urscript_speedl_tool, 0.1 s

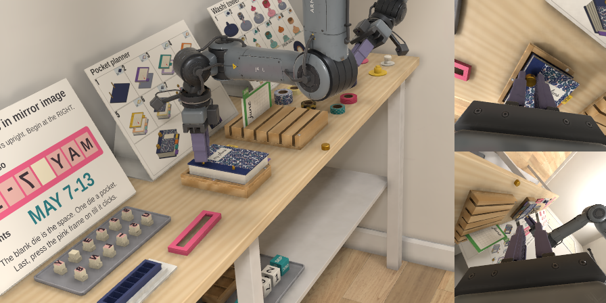R 265 598 1730, -59 41 -70, 49 -50 -71, 20. L -119 694 1463, 0 100 0, 18 0 98, 20. Base. Camera 770, -4 43 90, 100 9 0

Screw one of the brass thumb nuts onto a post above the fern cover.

speedl(in_tool([0.000, 0.000, 0.000, 0.00, 0.00, 0.00]), a=5) # right
rq_move(201) # right
speedl(in_tool([0.004, 0.002, 0.022, 0.00, 0.00, 0.00]), a=5) # left
rq_move(253) # left
set_base([0.000, 0.000, 0.00])
